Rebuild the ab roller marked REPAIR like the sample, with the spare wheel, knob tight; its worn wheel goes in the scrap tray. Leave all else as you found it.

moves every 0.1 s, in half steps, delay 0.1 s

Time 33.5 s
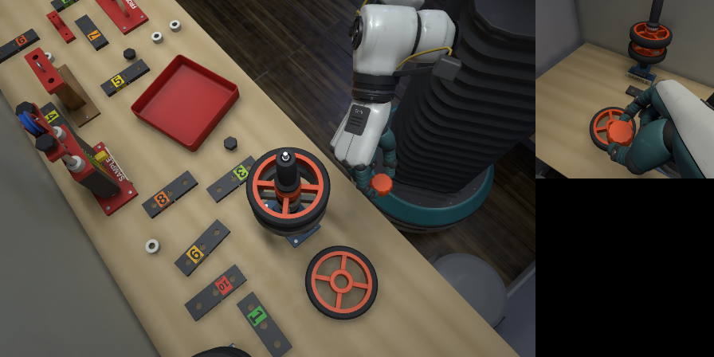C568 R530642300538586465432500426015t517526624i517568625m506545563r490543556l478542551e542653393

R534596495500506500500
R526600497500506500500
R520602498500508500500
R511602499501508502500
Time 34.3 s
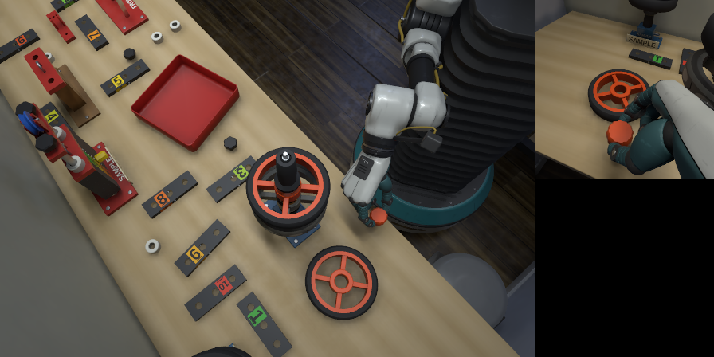C568 R536688299534586461424500435015t517526624i517568625m506545563r490543556l478542551e572667405

R494582501500506500500
R497560499500504500500
R500540500
R502526499
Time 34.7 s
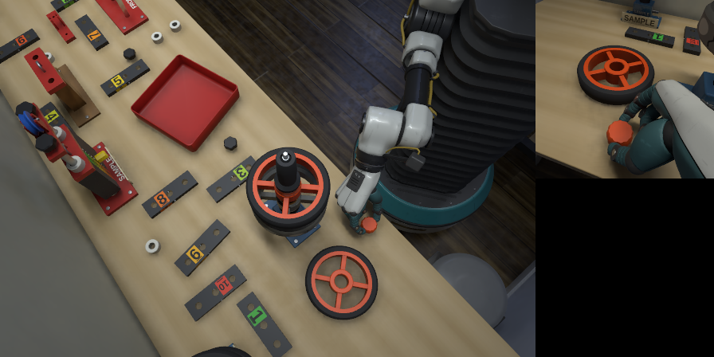C568 R535702299533586460422501437015t517526624i517568625m506545563r490543556l478542551e573667406

R503518501
R503508501
hold
hold
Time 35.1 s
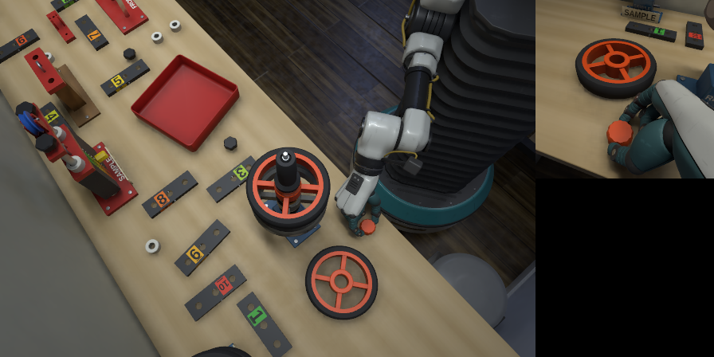C568 R535706299533586460422500437015t517526624i517568625m506545563r490543556l478542551e574667406

hold
hold
R500500500
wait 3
Rt502514496i501486496
Rt499500500i500499500
Rt500498500i500502500
Rt500496500i500504500
